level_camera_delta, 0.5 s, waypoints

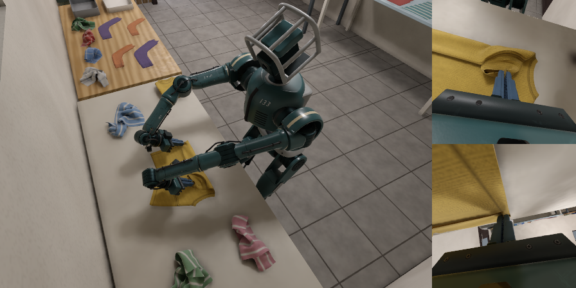R -166 994 831, 73 59 35, -43 0 90, 2. L -104 983 592, 64 70 32, 44 0 -90, 3. Base. Camera 1879, 1 77 64, 100 -1 0

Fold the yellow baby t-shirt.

R500500500500500500498 L490501494497500506499
